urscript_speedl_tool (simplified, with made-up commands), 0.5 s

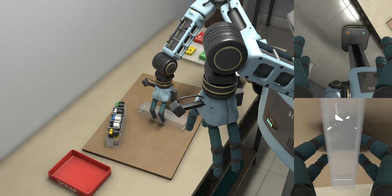R 60 998 1191, 0 100 0, 52 1 86, 45, tips 19 -31 131, 19 31 131, -19 31 131, -19 -31 131. L 126 567 578, 0 100 0, -32 0 95, 112, tips 19 66 131, 19 -66 131, -19 -66 131, -19 66 131. Base. Camera 1040, 0 61 79, 100 0 0

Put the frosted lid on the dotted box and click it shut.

right: speedl(in_tool([0.001, 0.000, -0.051, 0.00, 0.00, 0.00]), a=5)
right: rq_move(192)
right: set_thumb([0.000, 0.012, -0.006])
right: set_index([0.000, -0.016, -0.011])
right: set_middle([0.000, -0.018, -0.010])
right: set_ring([0.000, 0.017, -0.011])
left: speedl(in_tool([0.000, 0.000, 0.000, 0.00, 0.00, 0.00]), a=5)
left: rq_move(0)
left: set_thumb([0.000, 0.000, 0.000])
left: set_index([0.000, 0.000, 0.000])
left: set_middle([0.000, 0.000, 0.000])
left: set_ring([0.000, 0.000, 0.000])
set_base([0.000, 0.000, 0.000])
